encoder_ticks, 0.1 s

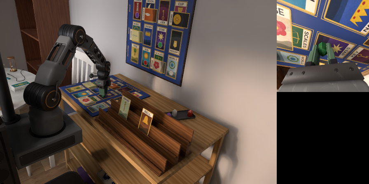R joints -24 36 101 0 43 84, 489 193 38, 0 0 -100, 87 49 0, 23. Torso joints 432. Base. Camera -162 -832 635, 62 65 -44, 75 -66 6
1773,2461,3194,2052,2537,3008,23,432,0,0,2048

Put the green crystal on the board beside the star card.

1774,2462,3194,2051,2536,3007,40,432,0,0,2048
